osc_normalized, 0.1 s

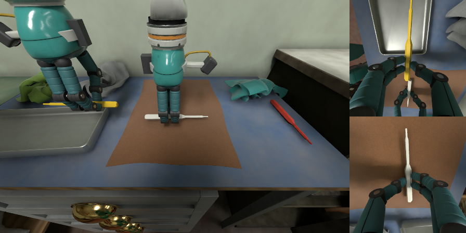R 417 12 850, 0 0 -100, -100 0 0, 8, tips 0 -11 145, 12 15 147, -12 14 147. L 401 169 899, 1 0 -100, 100 0 1, 8, tips 0 13 145, 12 -13 147, -12 -12 147. Base. Head 0 43. Camera 191 0 1049, 73 0 -68, 0 -100 0

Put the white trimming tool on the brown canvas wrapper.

[0.001, 0.000, -0.013, 0.000, 0.000, 0.000, 1.00, 0.000, 0.000, 0.000, 0.000, 0.000, 0.000, 0.000, 0.000, 0.000, 0.000, 0.000, 0.000, 0.000, 0.000, 0.000, 1.00, 0.000, 0.000, 0.000, 0.000, 0.000, 0.000, 0.000, 0.000, 0.000, 0.000, 0.000, 0.000, 0.000, 0.000]
